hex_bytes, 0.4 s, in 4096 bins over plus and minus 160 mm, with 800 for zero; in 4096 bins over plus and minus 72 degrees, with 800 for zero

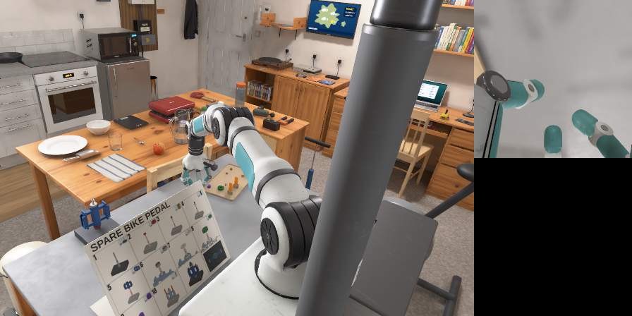R -122 753 1146, 0 100 0, -100 0 0, 38, tips 0 -27 147, 113 -36 129, 16 22 146, -16 22 147, -111 -36 131. Base. Camera 1721, 3 47 88, 100 -7 0

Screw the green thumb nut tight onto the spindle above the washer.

7F57F18038017FE800C238008008008008008008008008008008008008008008007B846F7FF
